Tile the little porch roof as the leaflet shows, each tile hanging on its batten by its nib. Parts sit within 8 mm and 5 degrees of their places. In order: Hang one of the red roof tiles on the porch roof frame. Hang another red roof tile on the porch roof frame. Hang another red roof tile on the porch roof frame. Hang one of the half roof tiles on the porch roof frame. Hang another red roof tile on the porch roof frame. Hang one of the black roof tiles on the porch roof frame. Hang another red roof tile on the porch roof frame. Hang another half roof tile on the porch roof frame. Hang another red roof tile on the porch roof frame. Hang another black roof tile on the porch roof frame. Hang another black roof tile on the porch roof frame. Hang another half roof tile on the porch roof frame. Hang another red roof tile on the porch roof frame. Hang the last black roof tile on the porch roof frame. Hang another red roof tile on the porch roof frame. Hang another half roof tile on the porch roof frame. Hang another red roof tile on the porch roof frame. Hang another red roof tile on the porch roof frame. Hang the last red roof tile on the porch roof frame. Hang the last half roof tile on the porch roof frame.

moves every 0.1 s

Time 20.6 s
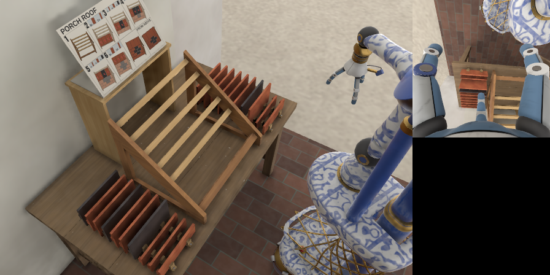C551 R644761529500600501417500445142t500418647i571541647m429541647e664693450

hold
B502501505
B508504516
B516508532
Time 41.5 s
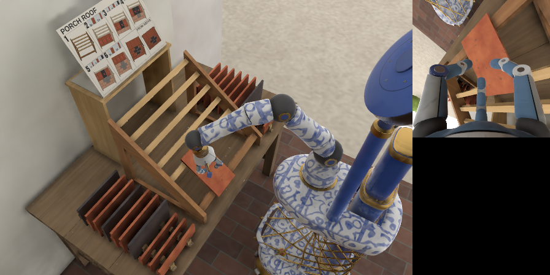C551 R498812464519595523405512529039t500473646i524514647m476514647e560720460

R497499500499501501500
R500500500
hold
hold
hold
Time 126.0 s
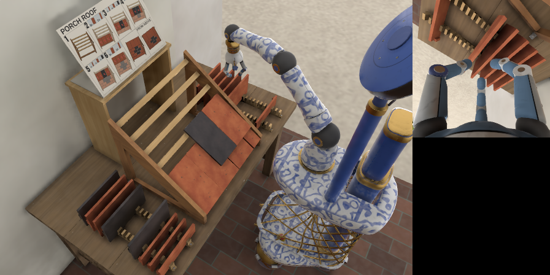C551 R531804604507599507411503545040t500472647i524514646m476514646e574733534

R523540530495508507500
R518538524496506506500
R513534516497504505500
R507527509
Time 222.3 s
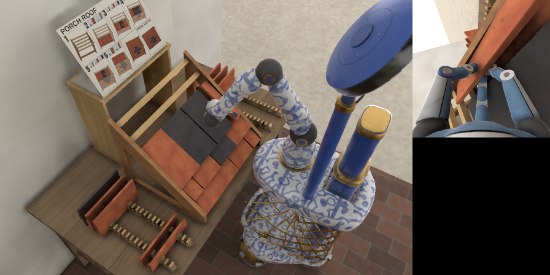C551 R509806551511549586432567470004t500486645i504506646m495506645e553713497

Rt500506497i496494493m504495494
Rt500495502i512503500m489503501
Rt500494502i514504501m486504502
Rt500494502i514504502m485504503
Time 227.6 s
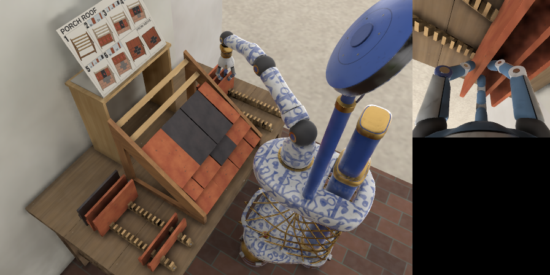C551 R519833627499600500415499553025t500480647i518510647m483510647e559757558

R500504500t500505500i495497500m505497500
Rt500505500i495497500m505497500
Rt500499500i495497500m505497500
Ri495496499m501499499
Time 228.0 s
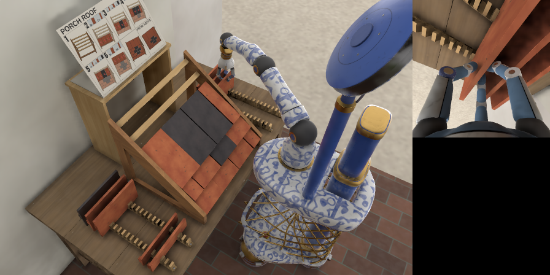C551 R519834627499600500415499553015t500483647i513508648m488508648e559757558

Ri494496499
Ri494496499
hold
Rt500502499i498498499m501499500
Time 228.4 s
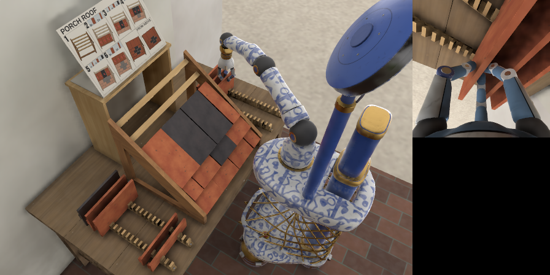C551 R519834627499600500415499553013t500481647i508505647m488507646e559757558

Rt500514494i485490490m515491492
Rt500525486i473483476m527484479
Rt500531480i467479466m532481470
hold
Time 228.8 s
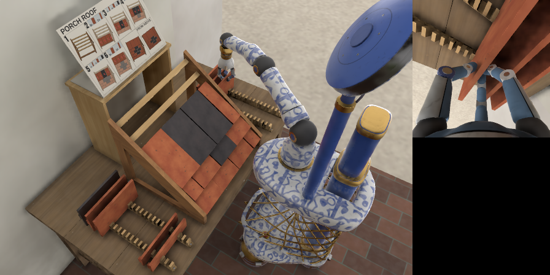C551 R519834627499600500415499553004t500484646i504505645m494505644e559757558

Ri469479468
Ri469479467
hold
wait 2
R499498499
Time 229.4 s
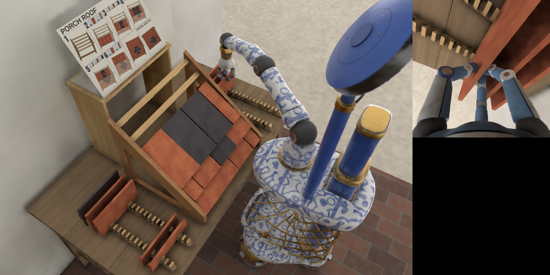C551 R519834627499600500415499553004t500484646i504505645m494505644e559757558

hold
R500498499
R500498499
hold
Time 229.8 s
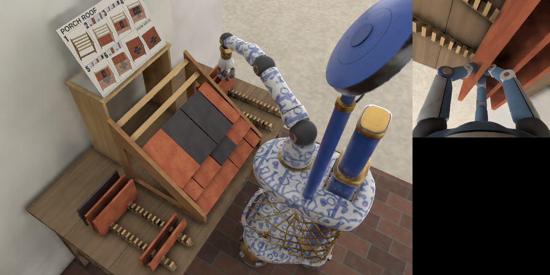C551 R518834627499600500415499553004t500484646i504505645m494505644e559757558

hold
R499490499507500495500
R499483498513500491500
R499480496516500490500
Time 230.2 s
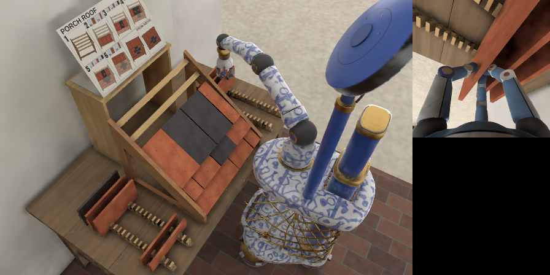C551 R518830627507599512415499553004t500484646i504505645m494505644e557751554

R499482497516500490500
R499483498516500489500
R499480497516500490500e484481476
R499472497513500492500e490482479
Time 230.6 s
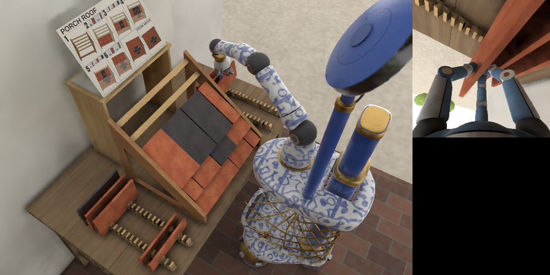C551 R518823627520592534415499552004t500484646i504505645m494505644e550741543

R499462497510500494500e495482482
R499452496508499495500
R499445493507496495500
R499442488505493497500
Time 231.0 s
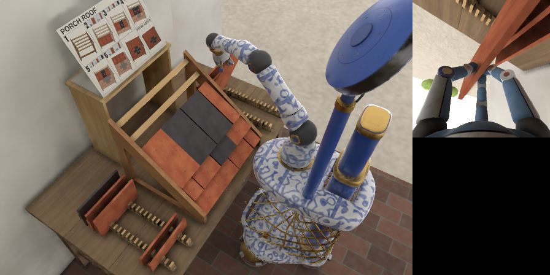C551 R518803625525586546413499549004t500484646i504505645m494505643e550732535

R499443485502491498500
R498444483501489499500
R498445481500488500500
R498447478500486500500
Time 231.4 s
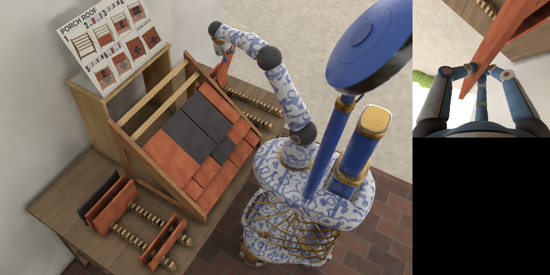C551 R517780618517585551406499534004t500484646i504505645m494505643e557720525

R498449477500484500500
R497458474500482499500
R498466473500481499500
R497473472499481500500
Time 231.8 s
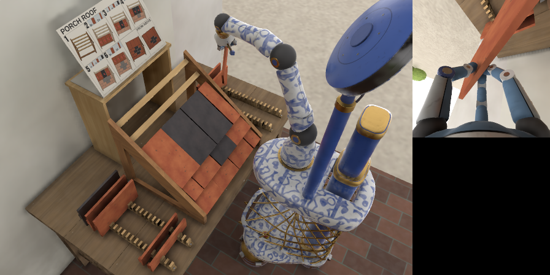C551 R516764607503584554400499508004t500484646i504505645m494505643e567710515

R497476472499481500500
R497477472500481500500
R497477472500481500500
R498478472500481500500
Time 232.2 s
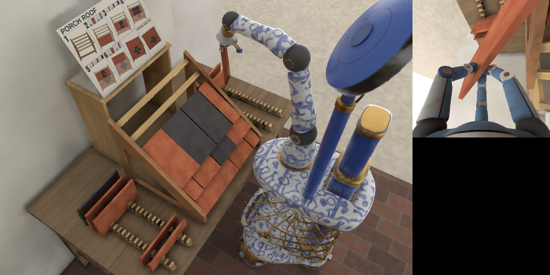C551 R514756597490584553401499483004t500484646i504505645m494505643e577704506

R497479473500480500500
R497482473500480500500
R497486473499481500500
R497491473499481500500
